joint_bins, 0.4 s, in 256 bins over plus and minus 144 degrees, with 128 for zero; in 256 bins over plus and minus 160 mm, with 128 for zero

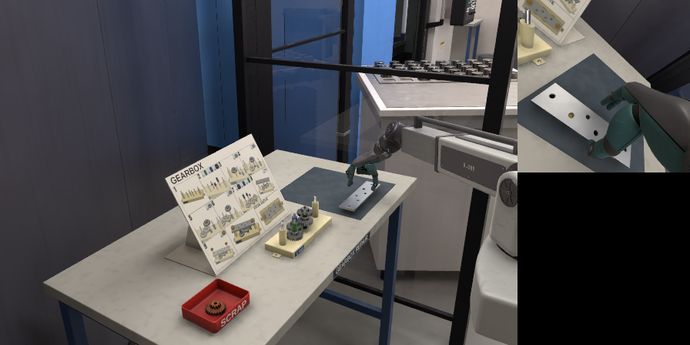R joints 46 81 198 32 -58 -59, 625 -463 62, 0 1 -100, 100 2 0, 70, tips 15 5 122, 24 90 123, 6 90 123, -8 31 78, -18 32 70. Torso joints 711. Base. Camera 22 999 778, 53 -75 -39, -82 -57 -3

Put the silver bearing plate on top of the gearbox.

128 127 129 128 128 128 192 128 128 128 128 128 128 128 128 128 128 128 128 128 128 128 128 128 128 128
